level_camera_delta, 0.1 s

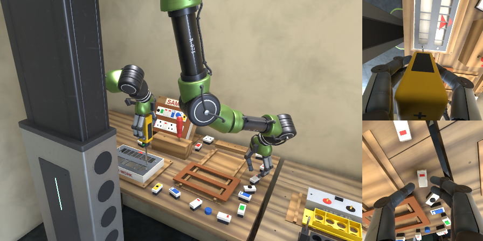R 325 613 881, 0 100 0, 65 0 -76, 31, tips 0 -24 145, 12 23 146, -12 23 146. L -119 462 891, 0 100 -1, 49 1 87, 35, tips 0 25 144, 12 -27 146, -12 -27 146. Base. Camera 676, 1 41 91, 100 -3 0

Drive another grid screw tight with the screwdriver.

R500500500500500500501t500500500i500500500m500500500 L499503499499500501485t500465482i500530488m500530488 B500500500
